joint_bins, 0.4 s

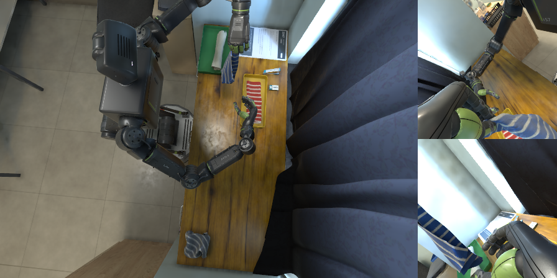R joints 52 27 -44 81 -60 61 -162, 484 18 990, -61 77 -21, 79 62 0, 32, tips 15 23 124, 21 71 125, 4 71 125, -13 71 122, -27 73 109. L joints 102 44 -57 89 120 -98 -39, 430 165 1170, 15 -2 -99, 11 99 0, 0, tips 15 -39 125, 20 -50 125, 4 -47 125, -12 -47 122, -28 -49 109. Torso joints 355. Base. Camera 367 -360 1922, -2 20 -98, 100 8 0

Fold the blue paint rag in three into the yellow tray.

141 112 126 103 134 147 118 85 128 128 128 128 128 128 128 128 128 128 128 128 128 128 128 124 114 134 107 141 104 86 0 128 128 128 128 128 128 128 128 128 128 128 128 128 128 128 128 128 128 128
